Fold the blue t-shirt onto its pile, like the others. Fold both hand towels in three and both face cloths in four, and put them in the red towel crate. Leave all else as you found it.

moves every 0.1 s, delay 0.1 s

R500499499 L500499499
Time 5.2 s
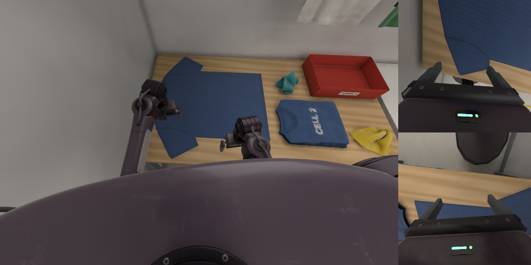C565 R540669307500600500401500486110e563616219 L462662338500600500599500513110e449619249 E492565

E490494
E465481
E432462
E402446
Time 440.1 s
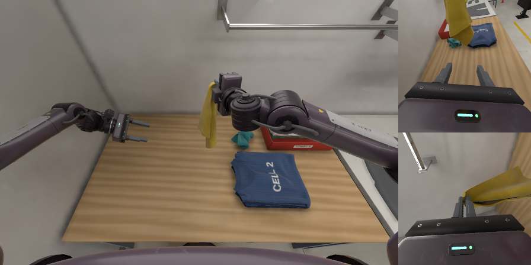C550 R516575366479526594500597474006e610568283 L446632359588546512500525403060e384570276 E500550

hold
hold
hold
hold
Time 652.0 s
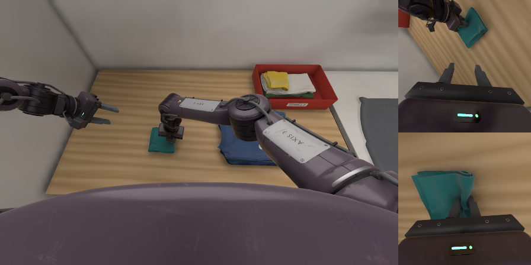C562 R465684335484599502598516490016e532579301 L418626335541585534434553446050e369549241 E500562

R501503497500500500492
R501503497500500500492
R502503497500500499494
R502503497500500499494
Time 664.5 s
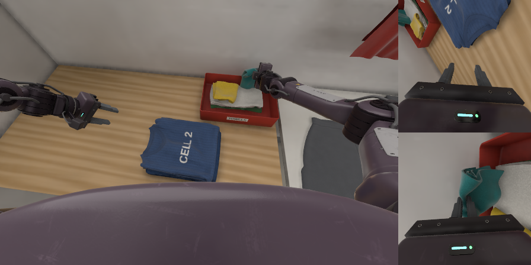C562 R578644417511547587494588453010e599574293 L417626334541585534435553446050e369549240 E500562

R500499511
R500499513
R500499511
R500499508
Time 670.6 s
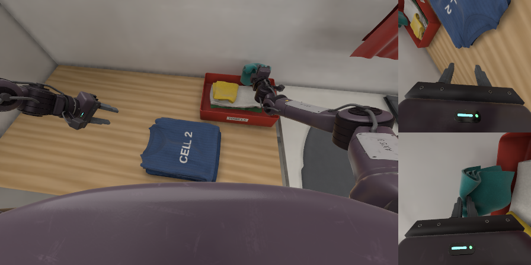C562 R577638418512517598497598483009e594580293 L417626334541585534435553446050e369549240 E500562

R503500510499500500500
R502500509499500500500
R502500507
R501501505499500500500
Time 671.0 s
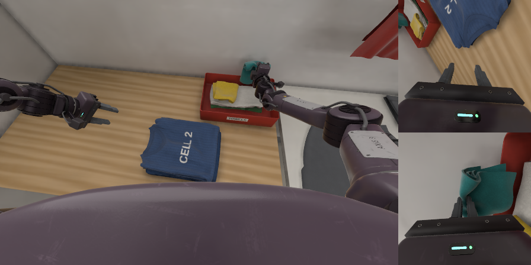C562 R578638423512519597498598481009e590581295 L417626334541585534435553446050e369549240 E500562

R502503502
R501505500499500501500
R501508498498500501500
R501509498498500500500
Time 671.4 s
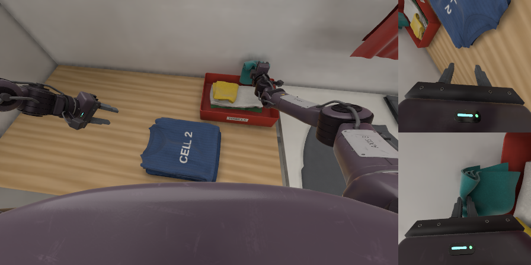C562 R578640425512521597497598479009e587582296 L417626334541585534435553446050e369549240 E500562

R500509498498500500500
R500507496498500500500
R501504494498500500500
R500503492497500500500
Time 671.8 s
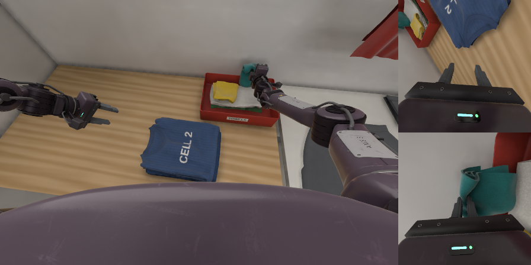C562 R578644424512525596497597476009e585583296 L417626334541585534435553446050e369549240 E500562

R500501490
R500500488498500501500
R500500488498500501500
R500499493
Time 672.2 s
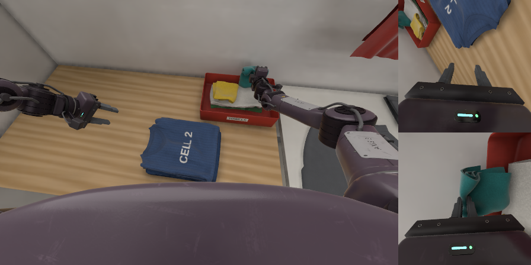C562 R577646421512528595496596472009e590582294 L417626334541585534435553446050e369549240 E500562

R500499497
hold
hold
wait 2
R501498498
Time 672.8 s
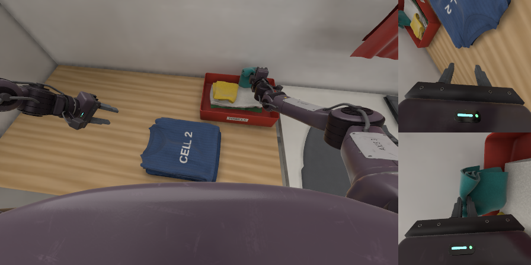C562 R577646419512529595496596471009e592581294 L417626334541585534435553446050e369549240 E500562

R502498498
hold
hold
hold
R500500495498500500500
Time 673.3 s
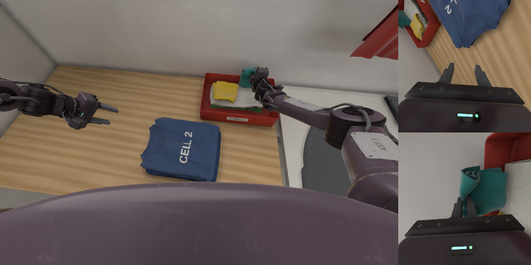C562 R577646419512529595496596471009e592581294 L417626334541585534435553446050e369549240 E500562

R499501491497500500500
R500501490497500500500e506494500
R500502490496500501500
R500503490495500501500
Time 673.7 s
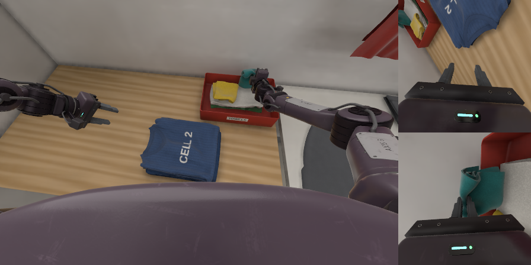C562 R577646417512532594496595468009e595579293 L417626334541585534435553446050e369549240 E500562

R499504489495500501500
R499504489495500500500
R499504489495500500500
R500504489494500501500
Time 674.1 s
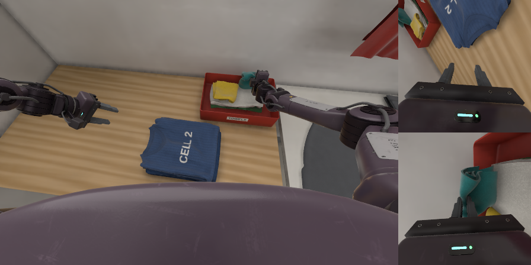C562 R576648412512539591495592461009e598577291 L417626334541585534435553446050e369549240 E500562

R500505488494500501500
R500505489494500501500
R499506489494500501500
R499506490494500501500
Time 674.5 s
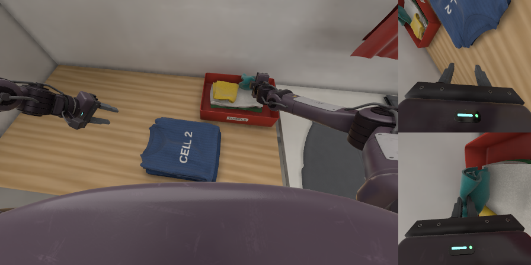C562 R576651408511547587494588453009e601576290 L417626334541585534435553446050e369549240 E500562

R499506491494500501500
R500506492494500501495
R500506492494499501500
R500506492494499500500
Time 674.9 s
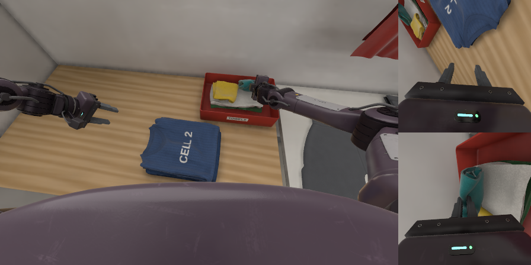C562 R575654404511555583492584446009e603575289 L417626334541585534435553446050e369549240 E500562

R500505494495500500500
R500503496
hold
hold
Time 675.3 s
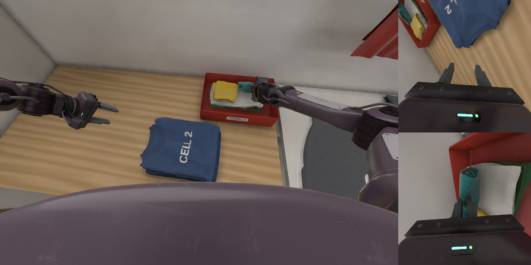C562 R575656402510560579492580440009e603575289 L417626334541585534435553446050e369549240 E500562

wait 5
R501500499
hold
R500500499
hold
hold
hold
R500502496497500501500
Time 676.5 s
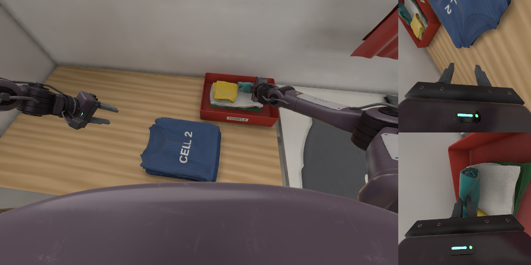C562 R575656402510560579492580440009e603575289 L417626334541585534435553446050e369549240 E500562

R500505493494500501500
R500507492493500501500
R500507492492500501500
R499508491491500501500
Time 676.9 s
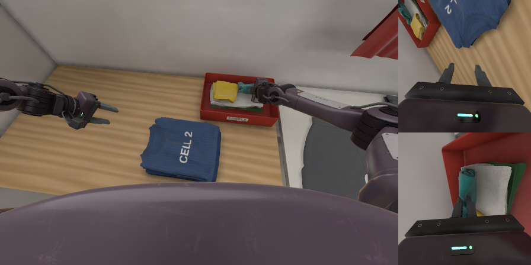C562 R575659400509567574491575434009e603575289 L417626334541585534435553446050e369549240 E500562

R499508492491500501500
R500509493490500501500
R501509493490500501500
R500509494490500501500
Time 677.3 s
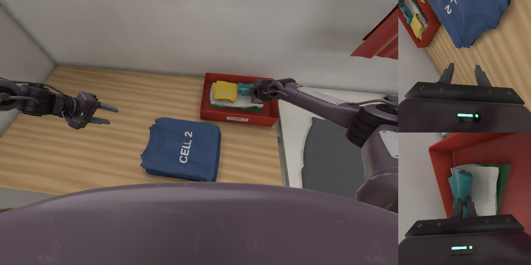C562 R574663397508576564490565424009e601575291 L417626334541585534435553446050e369549240 E500562

R500510494489500501500
R500510495489500501500
R500509495489500501500
R500508496490500501500
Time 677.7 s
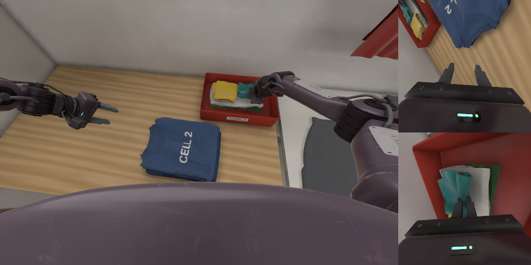C562 R574668395506586551489552415008e595576294 L417626334541585534435553446050e369549240 E500562

R501507496491500502500
R501507497491500501500
R501506497492500501500
hold
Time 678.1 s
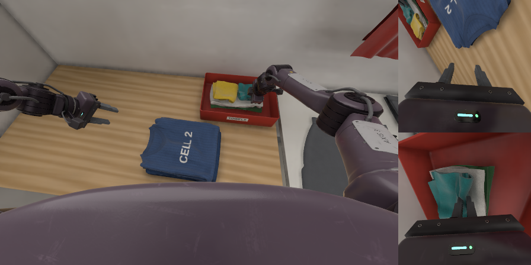C562 R574672395505592539489539409008e586576299 L417626334541585534435553446050e369549240 E500562

hold
R501499497
hold
hold
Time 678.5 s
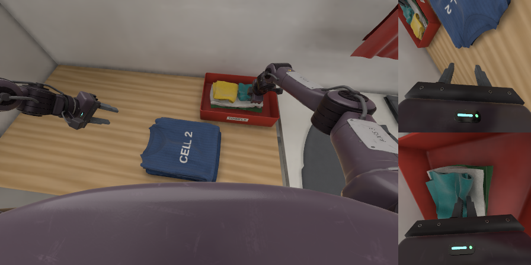C562 R574672394504593537488538408008e584576301 L417626334541585534435553446050e369549240 E500562

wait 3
R500500497
hold
hold
R501499498499500500500
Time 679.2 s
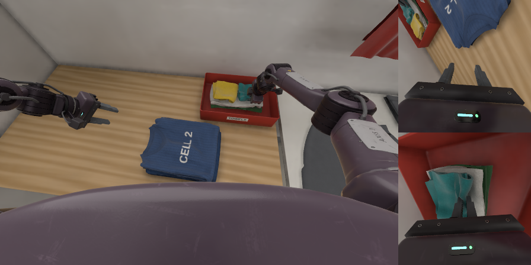C562 R574672394504593537488538408008e584576301 L417626334541585534435553446050e369549240 E500562

hold
R501500497
R501500494498500500500
R500499492
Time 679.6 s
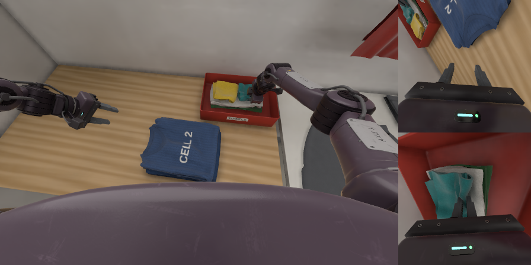C562 R574672394505593537488537408008e584576301 L417626334541585534435553446050e369549240 E500562

R500499493498500501500
R500500493497500501500
R500499495
hold
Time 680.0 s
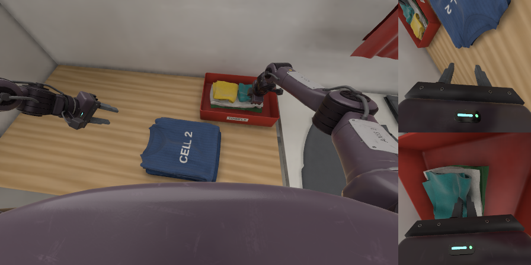C562 R573672392504594534488534407009e584576301 L417626334541585534435553446050e369549240 E500562

hold
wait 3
R501499497
hold
hold
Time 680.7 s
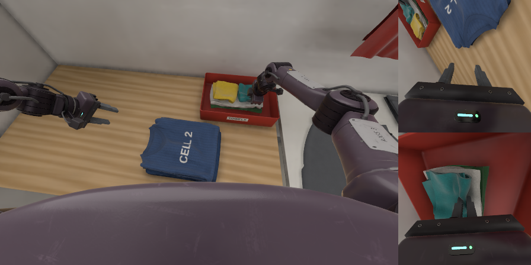C562 R573672391504594534488534407009e584575301 L417626334541585534435553446050e369549240 E500562

hold
R501500497500500500540
R501500497500500500540
R501499498500500500540
R501499498500500500540
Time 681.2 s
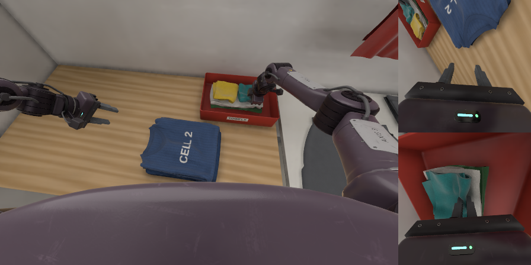C562 R573672391504594534488534407009e585576300 L417626334541585534435553446050e369549240 E500562

R501499497500500500540
R501499498500500500527
hold
hold
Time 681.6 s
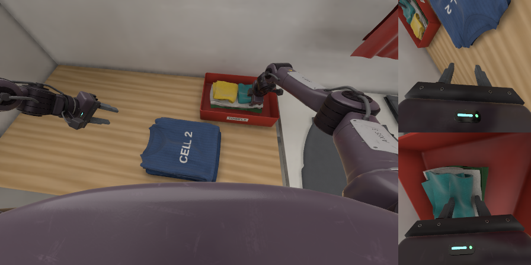C562 R574672391504594534488534407049e585576300 L417626334541585534435553446050e369549240 E500562

R500498497
R500497495
R500497493499500501500
R500497492e501497501
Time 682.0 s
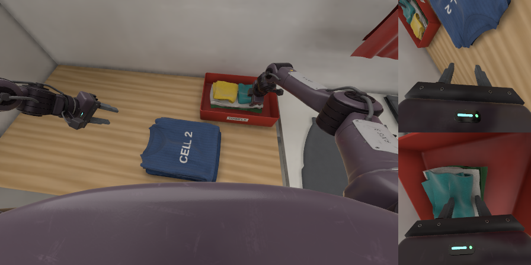C562 R574672390504594534488534407050e586575300 L417626334541585534435553446050e369549240 E500562

R500496492499500500500e502495501
R500496491
R500497492
hold
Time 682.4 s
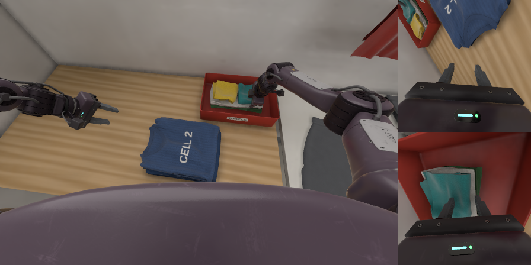C562 R573670387504594533488533406050e589574299 L417626334541585534435553446050e369549240 E500562

hold
hold
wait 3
R500499499
hold
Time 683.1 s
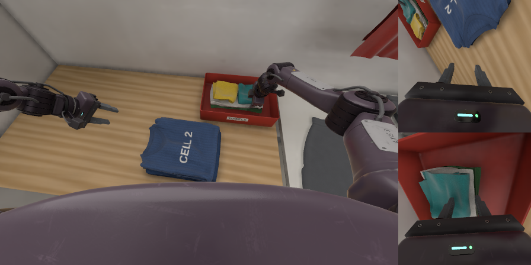C562 R573670387504594533488533406050e590574298 L417626334541585534435553446050e369549240 E500562

hold
hold
R501494498
R501488497
R501485497
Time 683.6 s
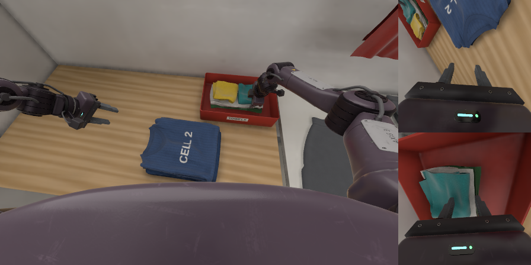C562 R573670387504595532488533406050e591573298 L417626334541585534435553446050e369549240 E500562

R501484496501500500500
R501483497
R500482498502500500500
R500482499502500500500
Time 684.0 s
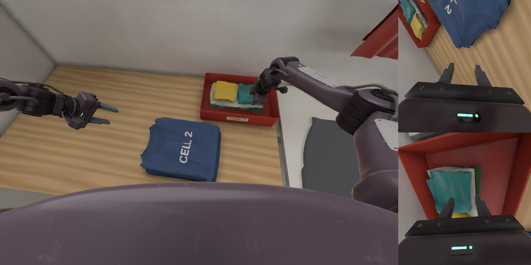C562 R573663386504594534488534407050e595570297 L417626334541585534435553446050e369549240 E500562

R502482499502500500500
R502482499503500500500
R502482498503500500500
R502483499503500500500
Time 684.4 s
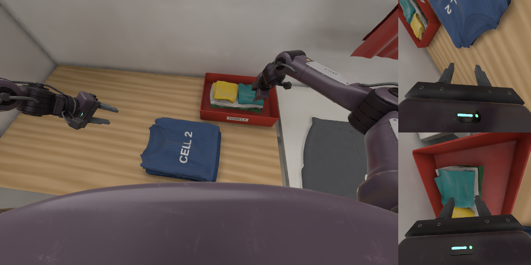C562 R573655386504593537488537408050e600568295 L417626334541585534435553446050e369549240 E500562

R503484500503500500500
R503485500502500500500
R502487500502500499500
R501492500
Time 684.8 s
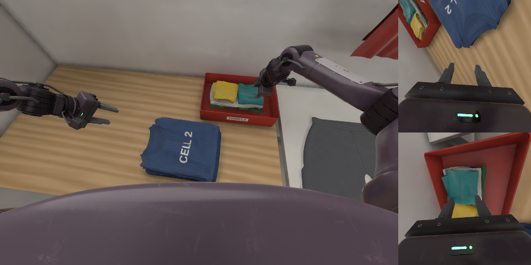C562 R574648387505591541488541410050e603565293 L417626334541585534435553446050e369549240 E500562

hold
hold
hold
R498501492505498500540
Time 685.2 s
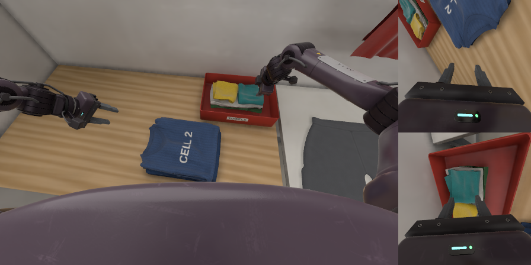C562 R574646387505591542489542410050e604565293 L417626334541585534435553446050e369549240 E500562

R495502486510496500500
R494502482513495500500
R492501481515495500500
R491502480515494500500
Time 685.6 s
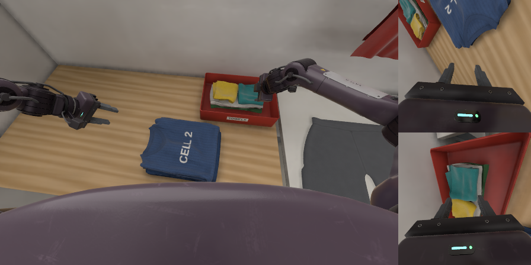C562 R571647381503583556494556417069e611566285 L417626334541585534435553446050e369549240 E500562

R491502480515494500500
R491502481516494501500
R491502481515494501500
R492501482514495500500
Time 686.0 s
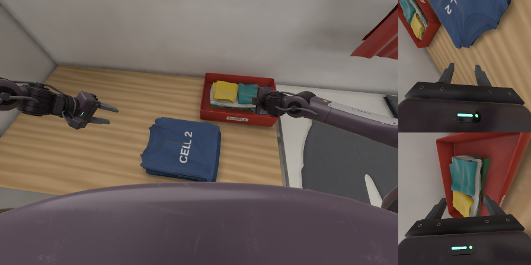C562 R567648373497568573501573432090e619567273 L417626334541585534435553446050e369549240 E500562

R494500485512496500500e503502492
R497500491507497500500
hold
hold
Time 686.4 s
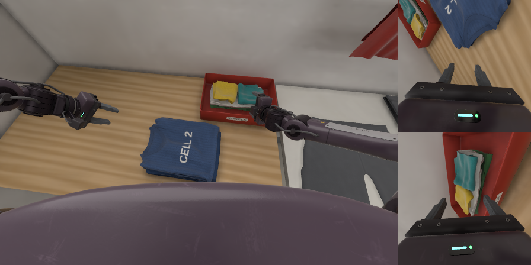C562 R565649368493558581505582442090e621568269 L417626335541585534435553446050e369549241 E500562

hold
R505494490499499500500
R509489481498498500500
R512486478498497500500
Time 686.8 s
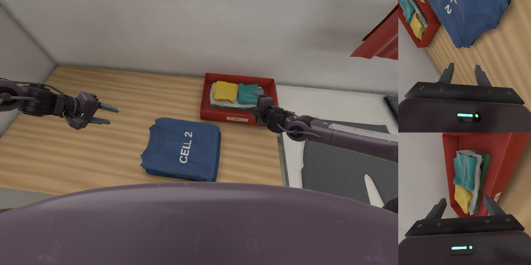C562 R566647365492559581505581442090e623567266 L417627334541585534435553446050e369549240 E500562

R513485477497497499500
R514485476497497499500
R513484475497496500500
R514484473497496500500
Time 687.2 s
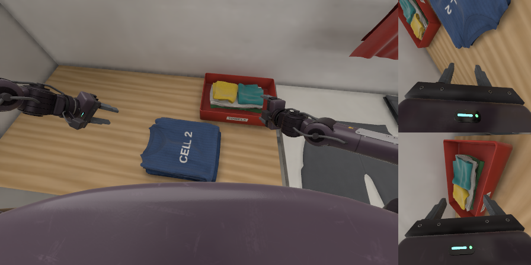C562 R572641355489562578509578439090e628560256 L417626335541585534435553446050e369549241 E500562

R514483472496497499500
R514483472496496499500
R515483472497496500500
R515483472497496500500
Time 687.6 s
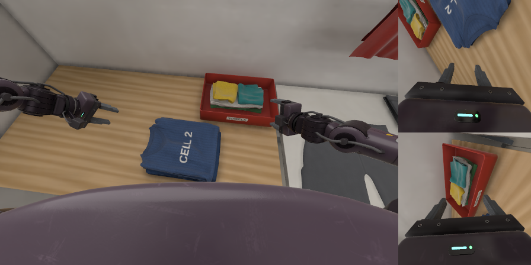C562 R578634343485566573514575435090e631551242 L417626335541585534435553446050e369549241 E500562

R514483472496496499500
R514483473496497499500
R514484474497497499500e494488468
R513485475497496500500e493489467
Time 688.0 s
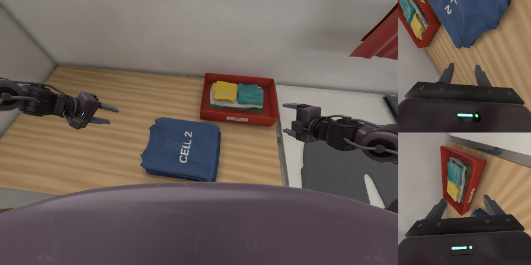C562 R584626331483570569518571432090e630542227 L417626335541585534435553446050e369548241 E500562

R512485476497497500500
R511486478497497499500
R510489481497497499500
R506493489
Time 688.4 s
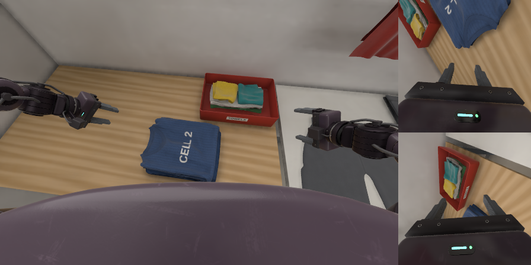C562 R589620322480574565522568430090e627537213 L417626335541585534435553446050e369549242 E500562

hold
hold
hold
hold
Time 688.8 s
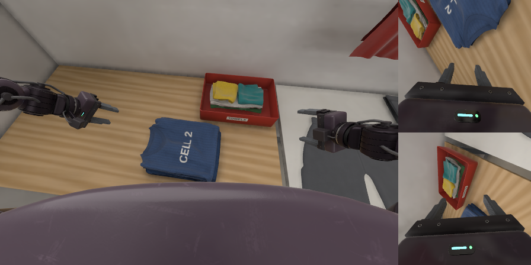C562 R590619320480574564523567429090e625535210 L417626335541585534435553446050e369549241 E500562

hold
hold
hold
hold
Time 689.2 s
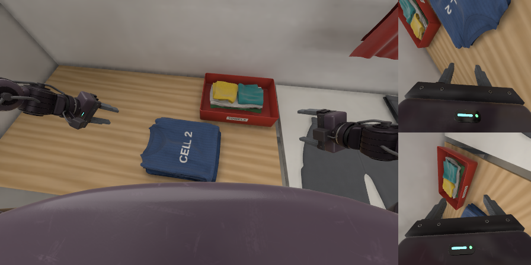C562 R590619320480574564523567429090e625535210 L417626335541585534435553446050e369549241 E500562

hold
hold
hold
hold
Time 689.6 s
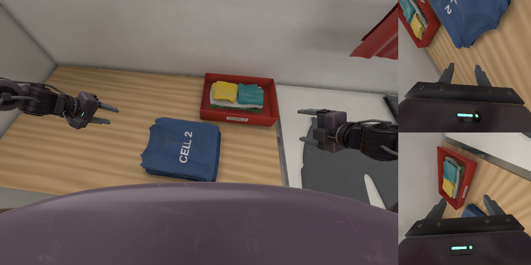C562 R590619320480574564523567429090e625535210 L417626335541585534435553446050e369549241 E500562

hold
hold
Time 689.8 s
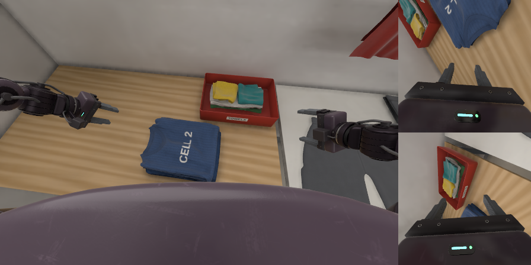C562 R590619320480574564523567429090e625535210 L417626335541585534435553446050e369549241 E500562

hold
hold
hold
hold
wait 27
done
